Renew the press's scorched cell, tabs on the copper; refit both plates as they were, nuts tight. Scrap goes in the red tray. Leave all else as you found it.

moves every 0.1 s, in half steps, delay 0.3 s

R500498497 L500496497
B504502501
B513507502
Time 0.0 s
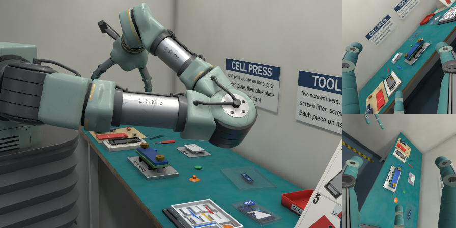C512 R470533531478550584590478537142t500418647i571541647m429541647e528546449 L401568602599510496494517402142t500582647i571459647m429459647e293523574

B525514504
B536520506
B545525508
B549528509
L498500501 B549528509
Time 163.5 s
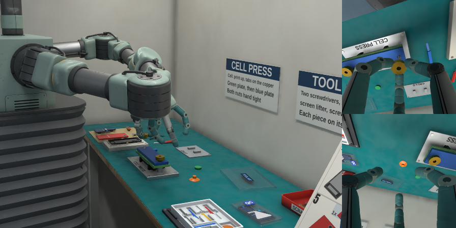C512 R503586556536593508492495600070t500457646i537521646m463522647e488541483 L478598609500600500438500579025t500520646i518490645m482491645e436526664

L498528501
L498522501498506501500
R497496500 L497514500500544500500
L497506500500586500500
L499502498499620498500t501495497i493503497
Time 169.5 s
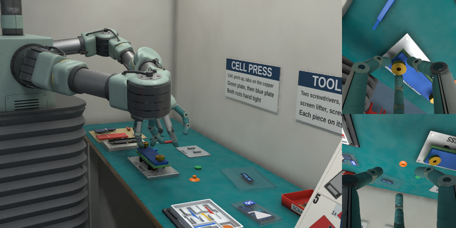C512 R503586556536593508492495600070t500457646i537521646m463522647e488541483 L479606609500600500596500528036t500526647i522487647m477487646e437522661

L497498500500350500500
L497496500500352500500t500495500i496502500m503502500
L496496501500352500500t500489500i491505500m509506500
L497496500500358500500t500496499i496502499m504502499
L496498501500396500500t500499500i498501500m502501500
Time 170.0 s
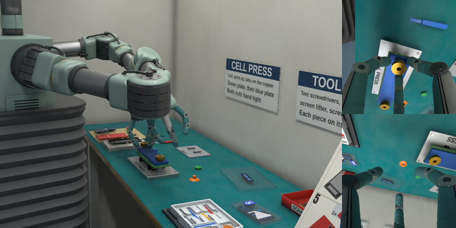C512 R503586556536593508492495600070t500457646i537521646m463522647e488541483 L479606609500600500525500597036t500526647i522487647m477487646e437525662

Lt500496498i496501498m503502498
L498498501t500492498i491504497m508505497
L498498501500492500500t500489496i486507494m512508494
Lt500489495i486507493m513509494
Li486507493
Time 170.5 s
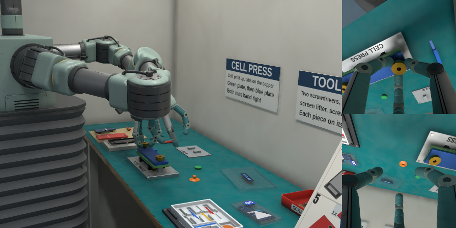C512 R503586556536593508492495600070t500457646i537521646m463522647e488541483 L478606609500600500453500588026t500520647i519490647m482489646e437529663

Lm511508494
L498498501499526498500t500490496
L498498501499570498500t500491497i488505495m509507496
L498498501500612500500t500491496i487506494m510507495
L498498501502636499500t500490495i486507493m512508494
L498498501502646499500
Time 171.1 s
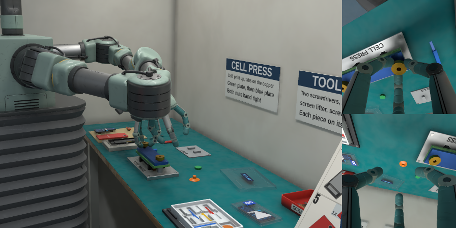C512 R503586556536593508492495600070t500457646i537521646m463522647e488541483 L478606609500600500453500588024t500519646i518491646m483489646e437529664

L497498500500650500500t500490496
L497498500500650500500i487508494m512507494
L497498500500650500500
L497498500500650500500t500491497i489507495m511506495
L497498500500652500500t500493497i491506496m509505496
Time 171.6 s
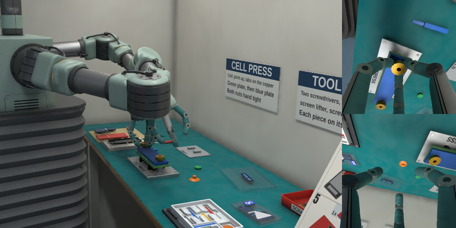C512 R503586556536593508492495600070t500457646i537521646m463522647e488541483 L478606609500600500537500593024t500519646i517490646m483489646e437525662

L497498500500652500500
L497498500500652500500
L497498500500650500500t500492497m510505496
L497498500500650500500
L497498500500650500500
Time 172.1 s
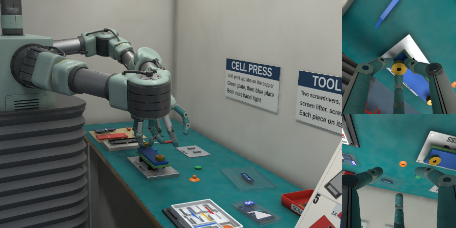C512 R503586556536593508492495600070t500457646i537521646m463522647e488541483 L479606609500600500599500514024t500519647i518490647m482490646e437521661

L496498501500650500500
L496498501500652500500
L496498501500652500500
L496498501500652500500
L496498501500650500500t500490496i488507495m512505495
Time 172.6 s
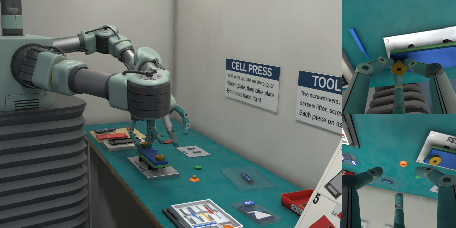C512 R503586556536593508492495600070t500457646i537521646m463522647e488541483 L479606609500600500562500422024t500519647i518491647m482489646e438519659

L496498501500650500500t500489495i487507494m513506494
L496498501500650500500
L497498503500650500500
L497498503500650500500
L497498503500622500500t500495498i493504497m506504497
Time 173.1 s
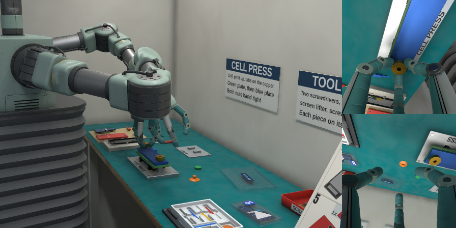C512 R503586556536593508492495600070t500457646i537521646m463522647e488541483 L479606609500600500463500407024t500519647i518491647m483489646e438517658

Lt500501500i499500500m500501500
L497498503500506500500t500502500i501499500m499499500
L497498503500438500500t500503500i502499500m498498500
L498498501500390500500t500503500i503498500m497498500
L497498500499364498500t500505500i504497500m495498500
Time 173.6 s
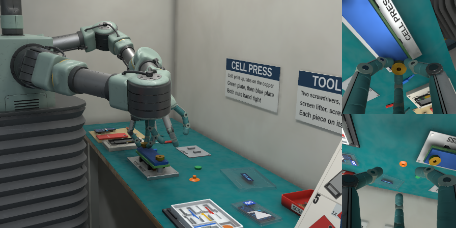C512 R503586556536593508492495600070t500457646i537521646m463522647e488541483 L478606609500600500404500472025t500520647i518490647m482489646e438516658

L497496500499354498500m497499500
L497496500500352500500i502499500m498500500
L497496500500352500500
L497498500500352500500m499500500
L497498500500352500500
